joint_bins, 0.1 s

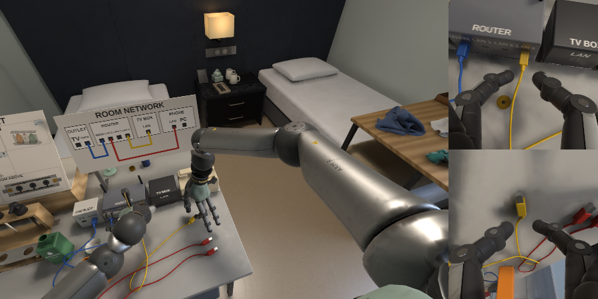R joints 77 14 -105 59 -64 18 -76, 569 -53 836, -19 29 -94, -85 -53 1, 22, tips 0 -21 145, 23 102 129, 0 19 147, -23 102 129. L joints 24 30 -56 106 12 -72 142, 605 126 881, 70 6 -71, 7 -100 -2, 21, tips 0 20 145, 23 -101 130, 0 -19 147, -23 -102 130. Torso joints 808. Base. Camera 135 -26 1541, 69 -24 -68, -33 -95 0

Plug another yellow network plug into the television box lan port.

128 128 128 127 128 128 128 44 128 128 128 128 128 128 128 128 128 128 128 128 128 130 127 134 130 123 127 43 128 128 128 128 128 128 128 128 128 128 128 128 128 128 128 128
